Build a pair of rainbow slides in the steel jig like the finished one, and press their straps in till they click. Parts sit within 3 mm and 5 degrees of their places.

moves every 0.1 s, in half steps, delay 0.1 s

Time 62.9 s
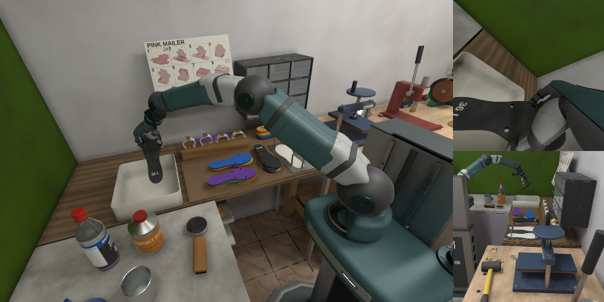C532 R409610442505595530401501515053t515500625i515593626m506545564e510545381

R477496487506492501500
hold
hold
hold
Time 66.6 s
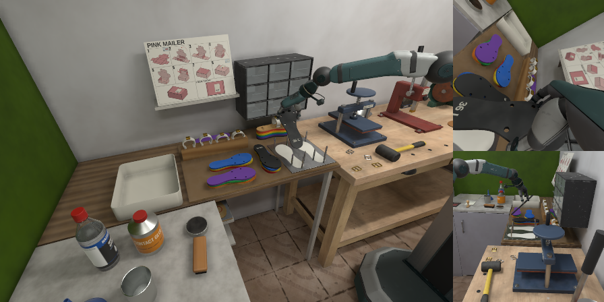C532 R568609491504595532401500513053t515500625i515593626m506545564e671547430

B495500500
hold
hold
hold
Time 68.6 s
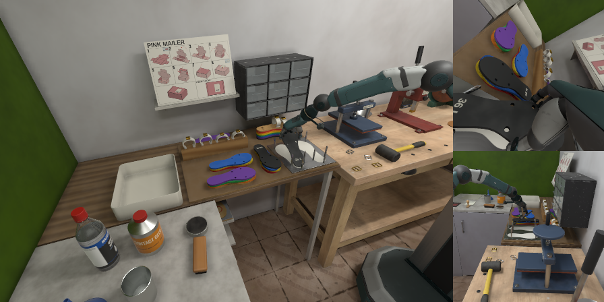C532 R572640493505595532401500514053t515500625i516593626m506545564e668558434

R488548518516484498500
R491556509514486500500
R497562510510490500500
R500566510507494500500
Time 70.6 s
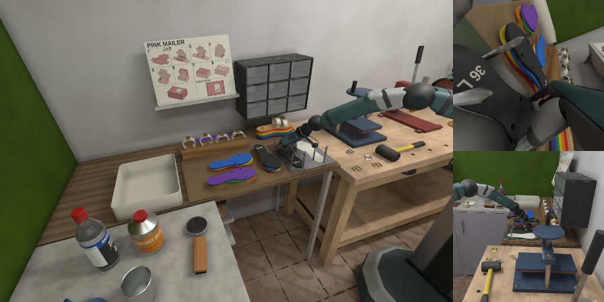C532 R570662499502590543400500504069t515490623i516603624m506544574e664573437

Rt500499500
Rt500500501
hold
hold
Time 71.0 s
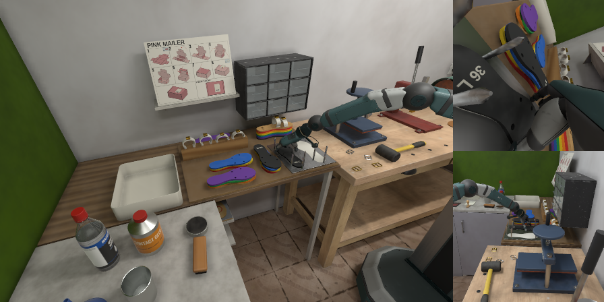C532 R570662499502590543400500504070t515489623i516603624m506544574e664573437

R500480500t500501500
R500456500t500506501i500492501
R502432503503498500500t500513501i500485501
R506420515507498503500t500513501i500492501
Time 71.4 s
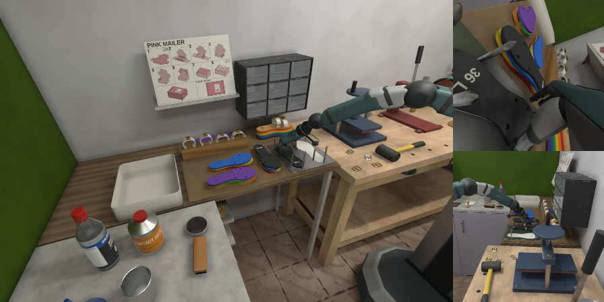C532 R570656499501590543400500503064t515492624i516598625m506544574e666567437

R516426550517494503500i500494500
R522444583528490502500t500498499i500495500
R520474587529490499500t500508501i500483500m500500498
R512496572520492498500t500503500i500497500m500500501
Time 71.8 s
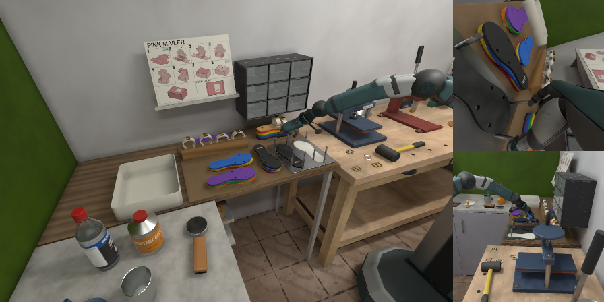C532 R573642512497583556400498498049t516502625i516587625m506544574e670563440

R506504543510496497500t500514500i500491500m500500498
Rt499498499i499508500m500500501
hold
hold
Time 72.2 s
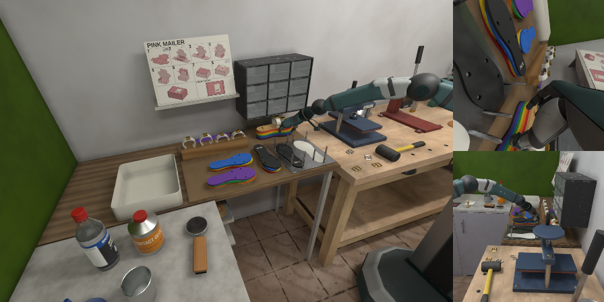C532 R574642519497579561400500496039t515509625i515584626m506544573e670566442

B501500501
B510500506
B525500516
B540501526
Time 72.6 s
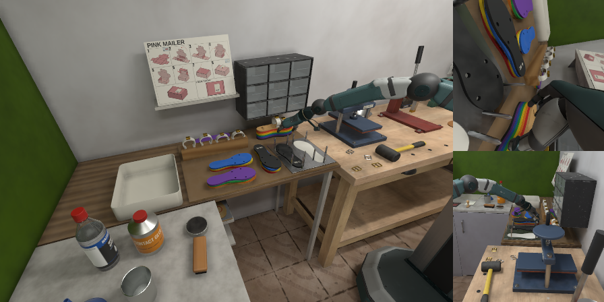C532 R571642517496579561400500495046t515505624i515588626m506544574e665566439

R492504496 B547501531
B547501530
B538501523
B522500515
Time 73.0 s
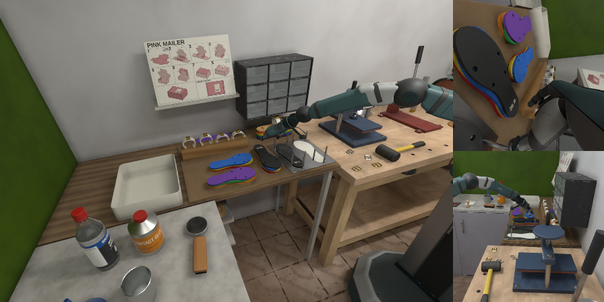C532 R542642494491579561401500486046t515505624i515588626m506544574e643566426

R504498503
hold
hold
hold
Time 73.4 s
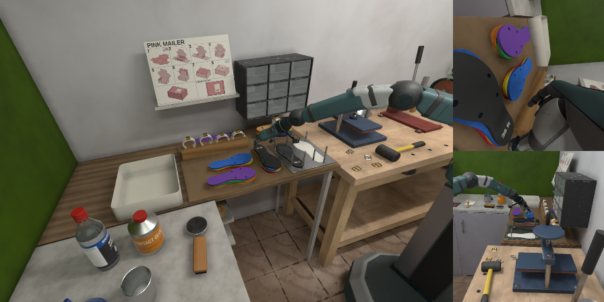C532 R538642490490579561401500484046t515505624i515588626m506544574e642566424

hold
hold
hold
hold
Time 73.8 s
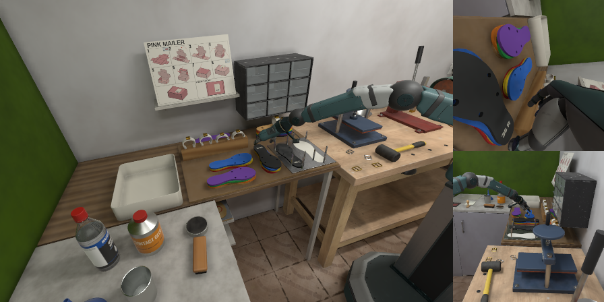C532 R538642490490579561401500484046t515505624i515588626m506544574e642566424

hold
hold
R500516500
R498534501
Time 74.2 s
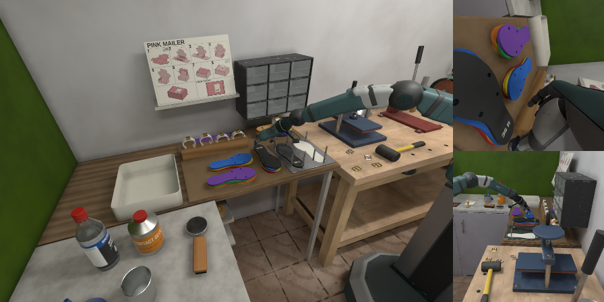C532 R537642490490579561401500484046t515505624i515588626m506544574e641567425

R498552501497502499500
R498560501
R498554501
R500542500
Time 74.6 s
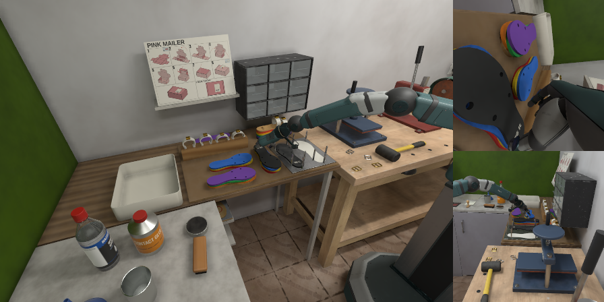C532 R537654490491580560401500485046t515505624i515588626m506544574e640575426

R500526500
R500514500
R499506498
Rt501500500
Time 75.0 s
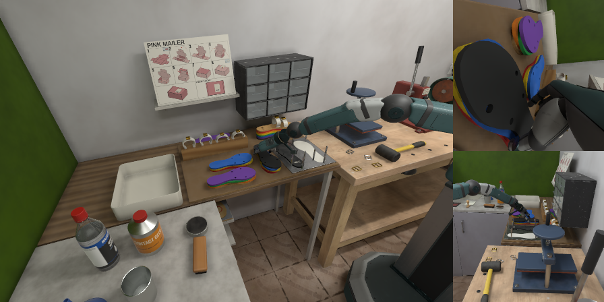C532 R537658490491580560401500485046t514505624i515588626m506544574e639578426

Ri500496500
Ri500490500
Ri500490500
R500500500t501507500i501499500
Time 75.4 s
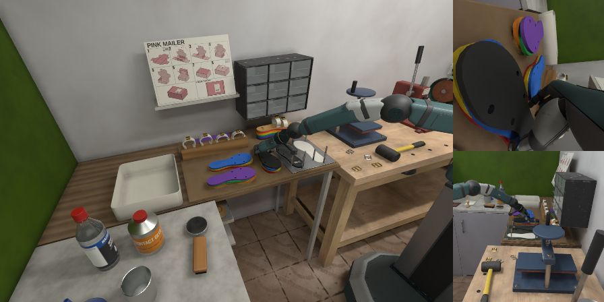C532 R537659490491580560401500485044t514504624i515581626m506544574e639578426

Rt501516500i501494500m500500497
Rt502525498i502485498
Rt502522498i502482497m500500497
Rt502527495i502475494m500500497
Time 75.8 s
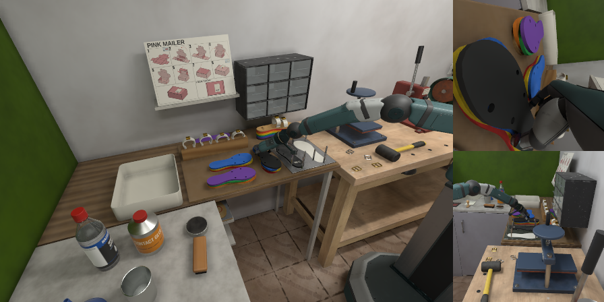C532 R537659490491580560401500485032t514514624i516578626m506544571e639578426

Ri502475494m500500497
R500498500i502475494m500500497
R500496500t504526495m500500497
Rm500500497
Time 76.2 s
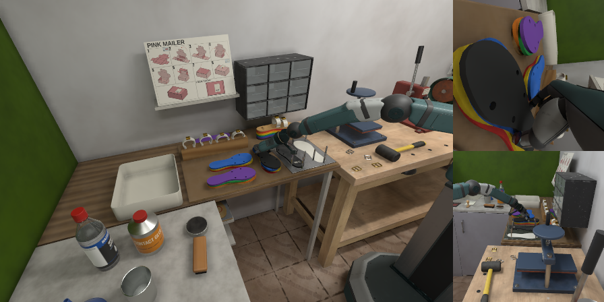C532 R537658490491580560401500485030t514516624i515577625m506544567e639577426

R500498500
Rt502525494m500500497
hold
R500496500
R500478500m500501499
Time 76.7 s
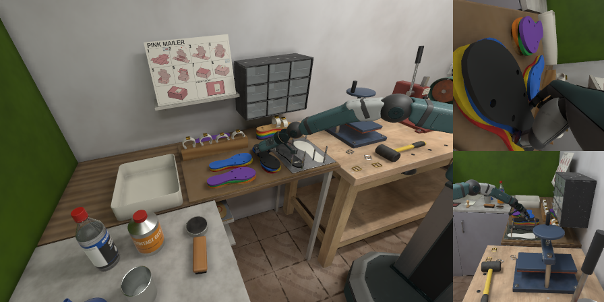C532 R537658490491580560401500485029t515516624i515577625m506544563e639577426

R500458500
R502442499
R511438496496504500500
R549438485482516505500
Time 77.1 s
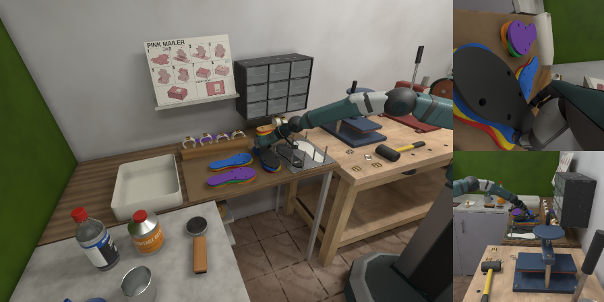C532 R538647490491580559401500486029t515516624i515577625m506545563e641569425

R592442472470532507500
R619446464462540510500
R626454463459544509500
R627464465461544508500
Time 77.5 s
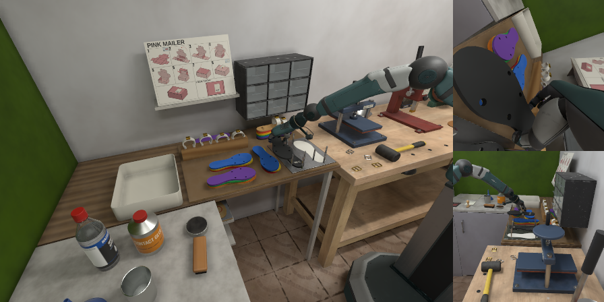C532 R560636482498592539401492513029t515516624i515577625m506545563e653542421

R630468467462546510500
R634470465462548510500
R635472467464550509500
R633474468465550510500
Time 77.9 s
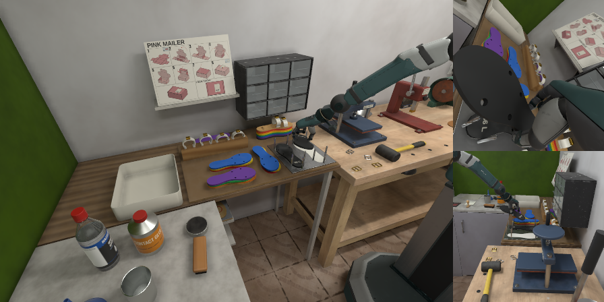C532 R588630474499599514413493548029t515516624i515577625m506545563e670524415

R631476469467550511500
R610480476474544507500
R580486483480532504500
R542494493489518501500t501524495
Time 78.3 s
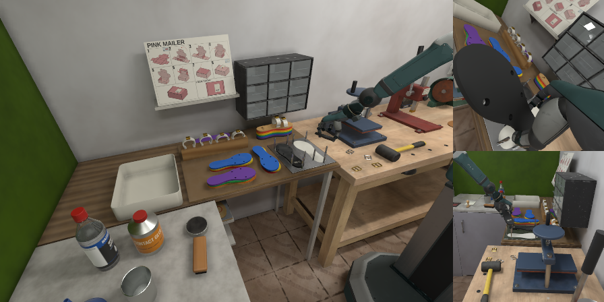C532 R610626467494600496432499573029t515516624i515577625m506545563e684514408

R515500499
hold
hold
hold
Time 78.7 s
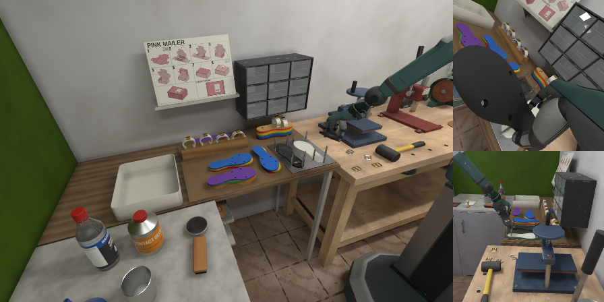C532 R612626467493600495434500575029t514516624i515577625m506545563e685514407

B504500499
B510500498
R497500499 B518500497
B525500497
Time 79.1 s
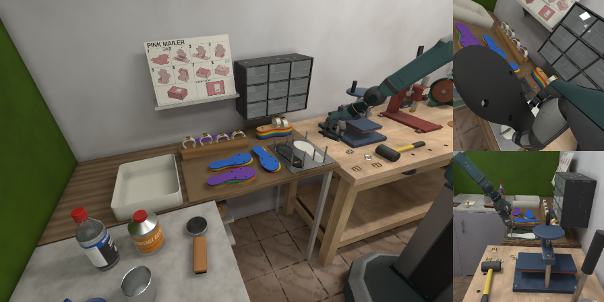C532 R610626467493600495434500576029t514516624i515577625m506545563e682514406

B533500496
B539500495
B545500493
B551500491
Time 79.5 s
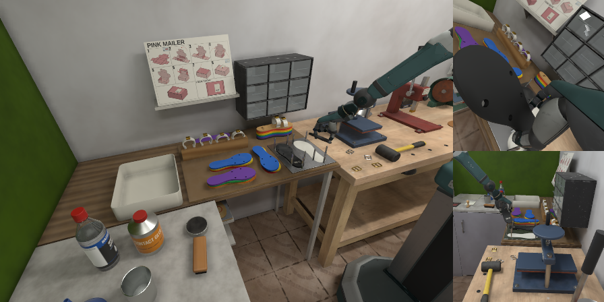C532 R596626463493600495436500577029t514516624i515577625m506545563e667514401

B556500489
B561499487
B565499485
B568499486
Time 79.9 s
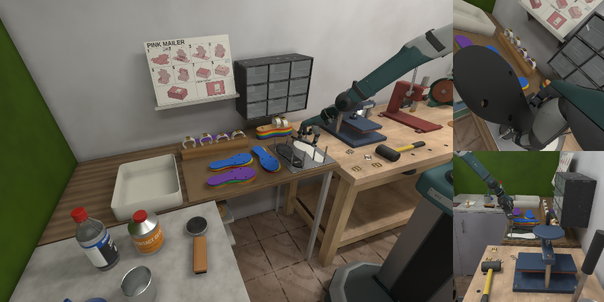C532 R575626458493600495439500579029t514516624i515577625m506545563e644514394

B570499486
B572499485
B573499485
B573499485
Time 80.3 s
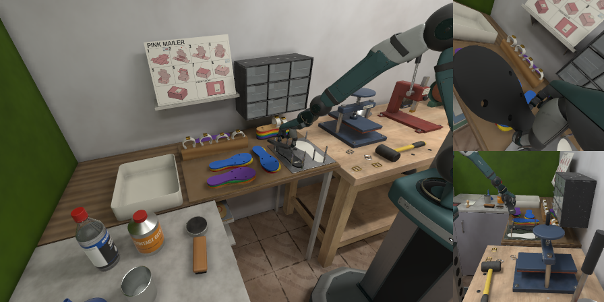C532 R550626454493600495442500582029t514516624i515577625m506545563e616514387

B573499485
B572499485
B569499485
B566499486
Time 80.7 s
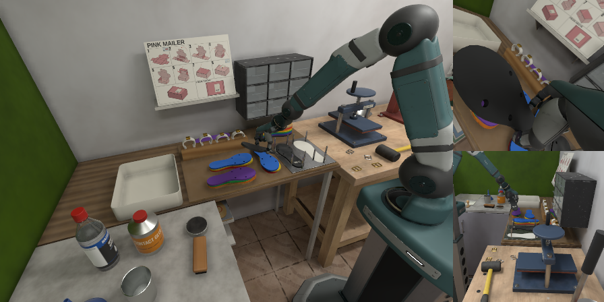C532 R524626450493600496446500584029t514516624i515577625m506545563e587514380

B563499487
B559499488
B553500489
Rt501524495i504475494 B548500491
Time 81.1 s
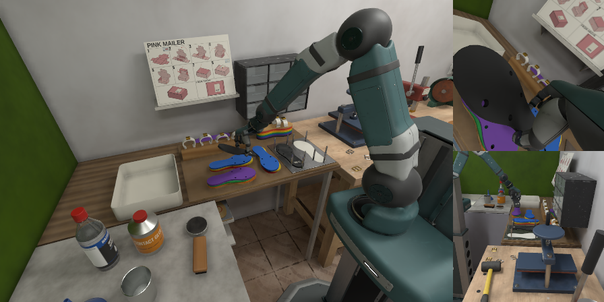C532 R503626448493600496449500586029t514516624i515577625m506545563e563514376

B542500491
B536500491
B529500493
B522500495
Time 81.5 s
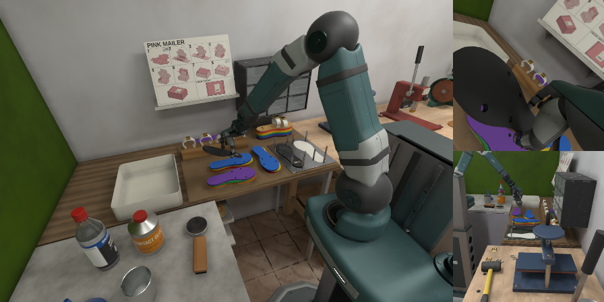C532 R489626448493600496451500587029t512517624i517577626m506545563e548514374

B514500497
B507500498
hold
Rt504524495
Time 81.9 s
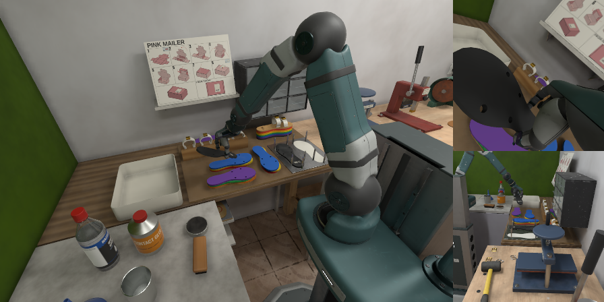C532 R486626447493600496452500588029t512517624i517577626m506545563e544514373

hold
hold
R505520503499504501500 B500500500
R514540506498510504500
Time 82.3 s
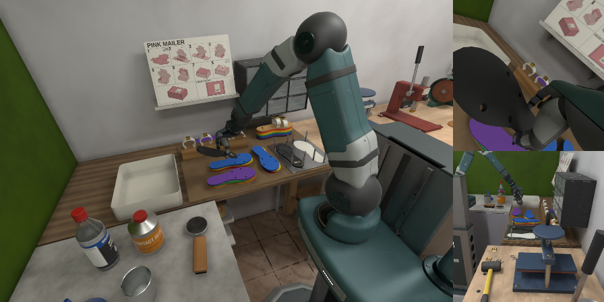C532 R487628448492600496453500588029t513517624i517577626m506545563e544514374

R518560508497514505500
R518568508497514505500t505524495i501475494
R512562505
R504550502500504503500
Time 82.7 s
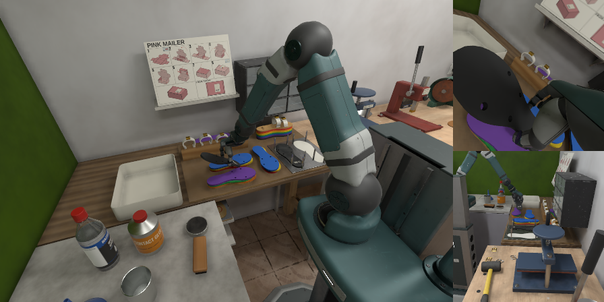C532 R490641449488599494460500592029t515516624i516577626m506545563e540519382

R490542495
R482542492500500503500
R482550492500500503500
R486552493
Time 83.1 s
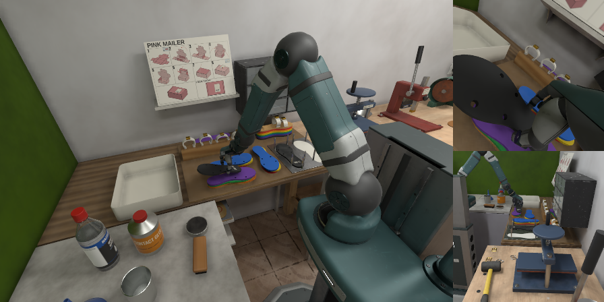C532 R487651448486599494461500592029t516516624i516576626m506545563e535524388

R492538497499500501500
R496518498t501519497i501481496
R499508499t500506499i500494499
Rt500499500i500501500
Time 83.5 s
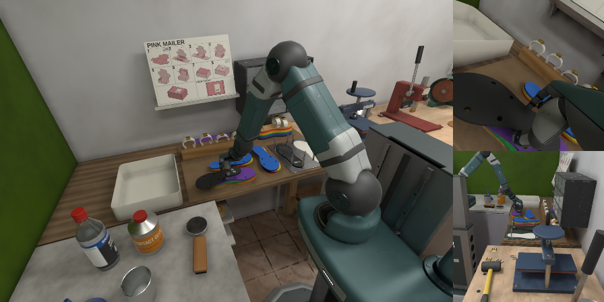C532 R486656448486599494461500592030t516516624i515577625m506545563e533527391

R499504499t500497500i501503500
Rt500495500i501504500
Rt500489500i500509500m500499505
Rt500488500i499510500m500499506
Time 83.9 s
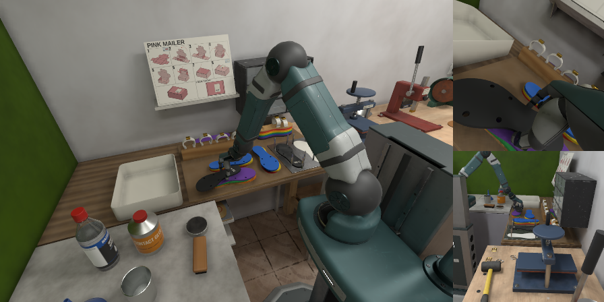C532 R486656448486599493461501592036t515512624i516583626m506544564e533527391

Rt500489500i499505500m500500506
Rt500492500i500500499m500500506
Rt500499500i500498500m500500505
Rt500502500
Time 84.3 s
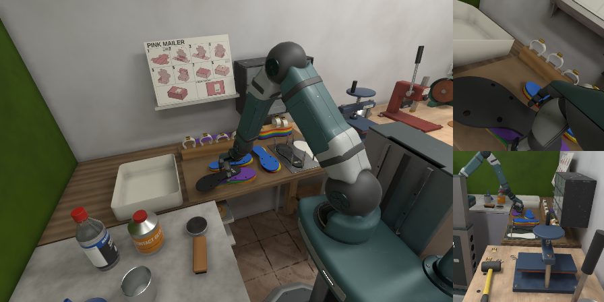C532 R486656448486599493461500592049t515502624i515588625m506544572e533528391

Rt500504500m500500502
Rt500504500
Rt500504501
Rt500504501
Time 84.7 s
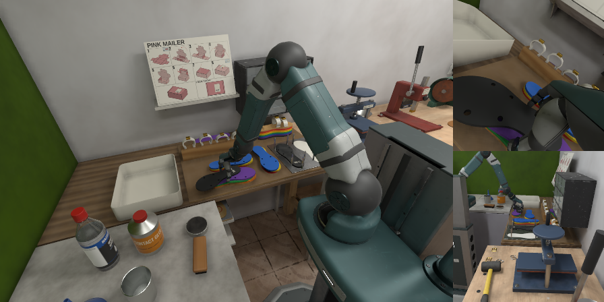C532 R486656448486599494461500592046t515504624i515587626m506544574e533528391

hold
Rt500504500
hold
R500498500
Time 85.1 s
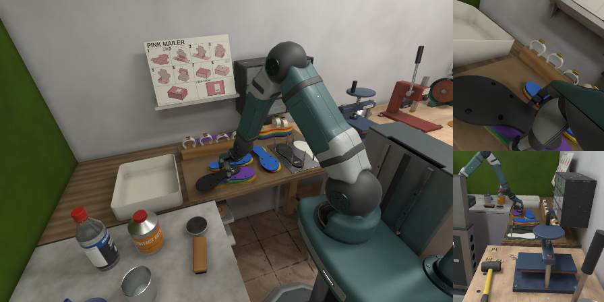C532 R486656448486599493461500592044t515507625i515588626m506544574e533527391

R500482500
R496464501t500494500i500507500
R467458502500494500500t500482499i500516499
R430460506501488499500
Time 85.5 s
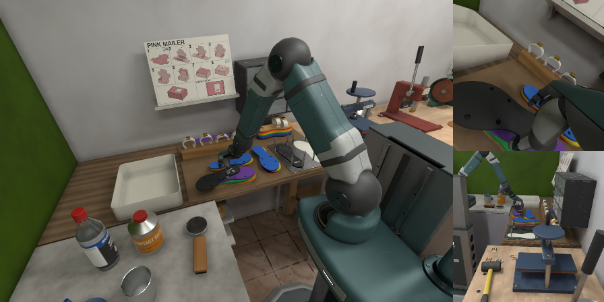C532 R483650448486599493459500591054t515501625i515596626m506544574e534525387

R399466509501482499500t500489499
R380472510503482500500
R373478508501482501500
R372480506501482501500
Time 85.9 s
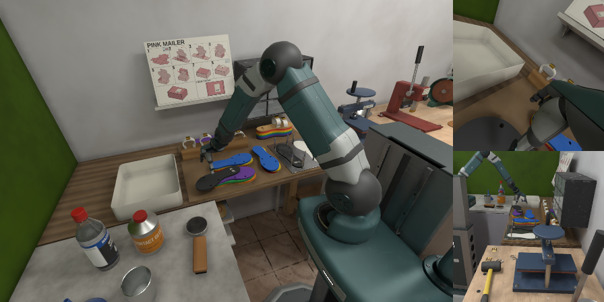C532 R460644450487599493447500585069t515490624i515604624m506544574e526528387

R371482508501482499500
R371486508501484499500
R371490508501486501500
R369492506501486501500
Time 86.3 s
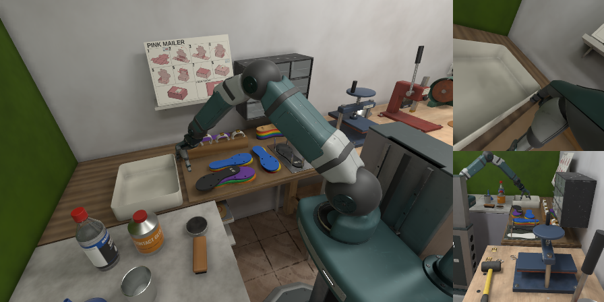C532 R433641452489599492437500578069t515490624i515604624m506544574e514539388

R371494508501486499500
R373498508501488499500
R396500506501490501500
R426502504501494501500
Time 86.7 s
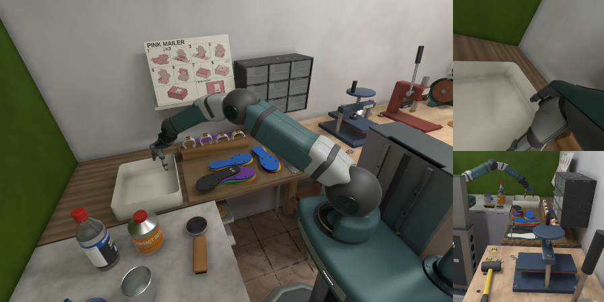C532 R407640454492599491430501572069t515490624i515604624m506544574e502558391

R462500502
R487500501
hold
hold
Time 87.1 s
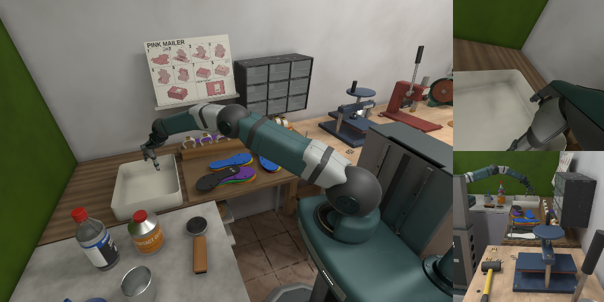C532 R403640454491599491430500571069t515490624i515604624m506544574e499564391

B498500501
B491500503
B480500507
B469500510
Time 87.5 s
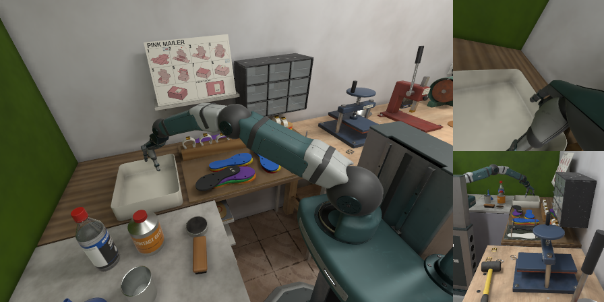C532 R405640453491599491429500570069t515490624i515604624m506544574e503564391

B459500513
B451499516
B444499519
B438499520
